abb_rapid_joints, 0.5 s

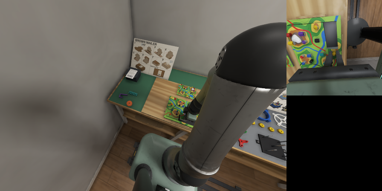R joints -30 19 -36 146 32 21 56, 328 -14 79, 0 0 -100, -100 0 0, 12. Torso joints 526. Base. Camera -2 176 724, 51 20 -84, 37 -93 0
MoveAbsJ [-30.2,19.0,-35.6,146.1,31.8,21.3,55.9], vmax, fine, tool0;
g_MoveTo 11.6;
Set_torso [526.2];
Set_base [0.0,0.0,0.0];

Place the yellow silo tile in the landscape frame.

MoveAbsJ [-29.0,19.9,-34.0,146.3,33.6,20.1,54.9], vmax, fine, tool0;
g_MoveTo 0.0;
Set_base [0.1,0.1,0.0];
